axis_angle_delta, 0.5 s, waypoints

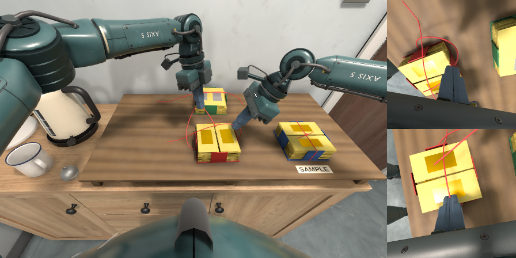R 461 -128 951, 1 47 -88, 100 0 1, 0. L 532 -21 973, -14 -19 -97, 82 -57 -1, 0. Base. Head 0 45. Camera 110 0 1284, 71 0 -71, 0 -100 0

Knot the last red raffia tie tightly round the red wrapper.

right position: 0.0 0.0 0.0
left position: 0.4 0.7 -1.4; rotation: -0.15 0.17 0.97 23.2; gripper: 0.0
head: 0.1 0.0
